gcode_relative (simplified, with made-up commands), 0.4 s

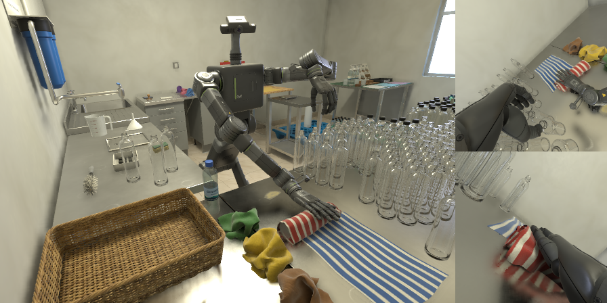R 690 -146 -9, 55 -9 -83, 83 -9 56, 29, tips 56 104 74, 27 143 97, 4 154 102, -18 145 97, -40 122 85. L 504 54 363, 0 0 -100, -97 22 0, 46, tips 15 -16 125, 21 -77 125, 4 -78 126, -13 -78 122, -28 -80 109. Base. Camera 1121 -834 604, -77 52 -38, 57 82 -4

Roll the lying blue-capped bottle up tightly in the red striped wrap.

T1 G91 G1 X-0.4 Y0.6 Z5.1 A0.0 B0.0 C0.0 S29.3
T1 M100 (index) -1.0 0.4 -0.5
